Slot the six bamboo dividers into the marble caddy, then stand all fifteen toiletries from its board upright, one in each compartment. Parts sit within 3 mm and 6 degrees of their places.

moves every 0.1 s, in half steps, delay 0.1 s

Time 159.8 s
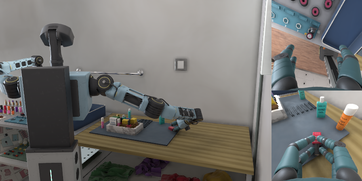C512 R562645626455557569584500554003t519489630i519509629m481513631r481487631e522591553 L330591671500600500600500500112t519566631i519434631m481434631r481566631e292547606

Rt500507496i500490495m500485493r500515493
Rt500507497i500490495m500484493r500515493
Ri500493497
Rt500498501i500502501m500494498r500506498
Rt500496502i500505502m500497499r500503499
hold
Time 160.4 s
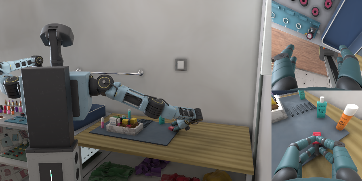C512 R562645626455557569584500554000t519491629i519506628m481513630r481488631e522591553 L330591671500600500600500500112t519566631i519434631m481434631r481566631e292547606

Rt500500501i500501500m500494498r500506498
Rt500505498i500493497m500488495r500512495
Rt500507496i500489495m500484493r500516493
Rt500506497i500491496r500515493
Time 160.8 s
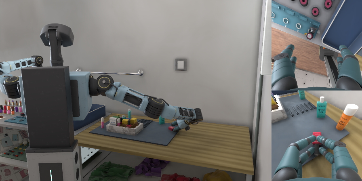C512 R562645626455557569584500554000t519492629i519506628m481513630r481488631e522591553 L330591671500600500600500500112t519566631i519434631m481434631r481566631e292547606

Rt500502500i500497499m500489496r500511496
Rt500496502i500505502m500497499r500503499
R498496499497500497500
R497490501486500491500
R494482504476500485500t500503498i500496498m500491496r500510496
R492476505469500480500t500508496i500490495m500485493r500515493
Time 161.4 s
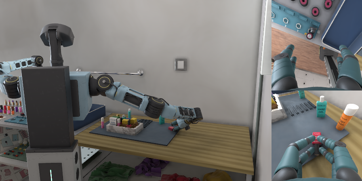C512 R562645627457562566584500554004t519489630i519509629m481513631r481487631e523588550 L330591671500600500600500500112t519566631i519434631m481434631r481566631e292547606

R491474507466500477500t500507497i500490495r500515493
R490476509466500477500i500493497m500485494
R488478510466500477500t500498501i500502501m500494498r500506498
R486480510465500478500t500496502i500505502m500497499r500503499
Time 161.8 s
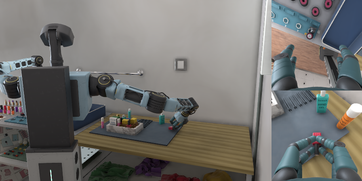C512 R560641628467580551584500554000t519493628i519505627m481512630r481488630e525580547 L330591671500600500600500500112t519566631i519434631m481434631r481566631e292547606

R485480507465500478500
R481482506465500478500t500499500i500500501m500494498r500506498
R479482505466500477500t500505498i500493497m500488495r500512495
R478484507466500477500t500507496i500489495m500484493r500516493
